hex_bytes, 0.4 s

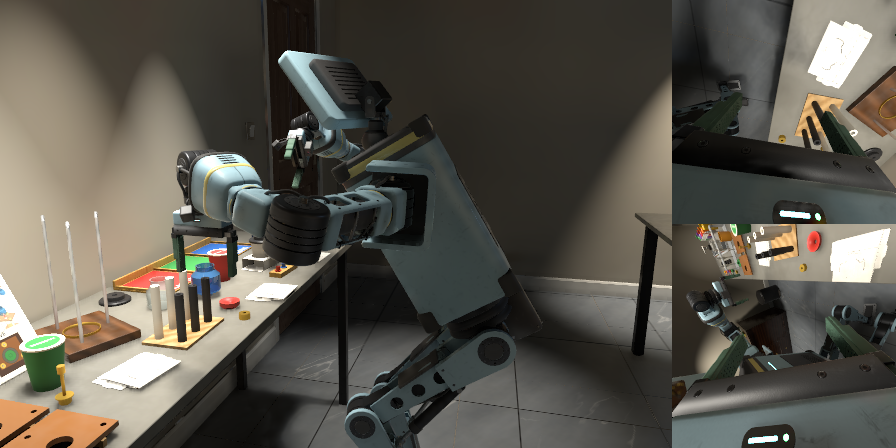R -133 178 1566, -15 61 -78, 11 79 60, 110. L -273 319 1043, 0 100 1, -95 -1 31, 110. Base. Camera 533, 0 21 98, 100 1 0

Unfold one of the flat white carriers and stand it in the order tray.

800800800800800800000800800800800800800000C95A12737
